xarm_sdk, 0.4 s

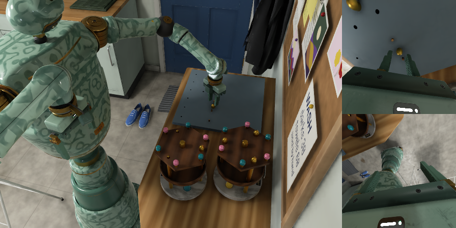R 273 -200 419, 0 0 -100, 0 -100 0, 110. L 477 462 62, 0 0 -100, 85 -53 0, 36. Base. Camera 744 -541 1016, -32 63 -71, 91 41 -5
right.set_servo_cartesian([273.3, -200.3, 418.6, 180.0, 0.1, 0.0])
right.set_gripper_position(850)
left.set_servo_cartesian([477.3, 461.7, 61.5, 179.8, 0.1, 58.2])
left.set_gripper_position(278)
base.move(0.0, 0.0, 0.0)

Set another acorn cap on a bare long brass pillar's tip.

right.set_servo_cartesian([273.4, -200.2, 418.6, 180.0, 0.1, 0.0])
left.set_servo_cartesian([478.5, 460.3, 46.9, 179.9, 0.1, 58.2])
base.move(0.0, -0.2, 0.0)
